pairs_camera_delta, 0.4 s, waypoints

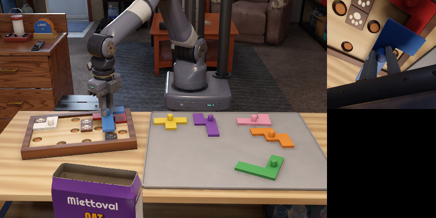R -188 7 1322, 1 90 44, 57 -36 73, 19. Base. Camera 1548, -1 -90 -44

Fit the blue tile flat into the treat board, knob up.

position x=-38 y=+19 z=+28 rotation rx=+0.1 ry=-0.1 rz=+0.2 grip=-19 | base forward=+0 left=+0 turn_left=+0.0
